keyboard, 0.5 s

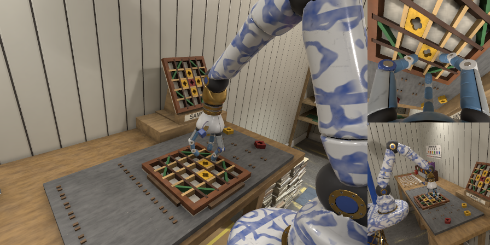R 95 375 628, -3 100 3, -61 -4 79, 51, tips 0 -33 146, 29 16 147, -29 16 147. Base. Camera 452, 2 39 92, 100 -4 0

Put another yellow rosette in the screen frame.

> d11 r6 w104 k2 e17 x1
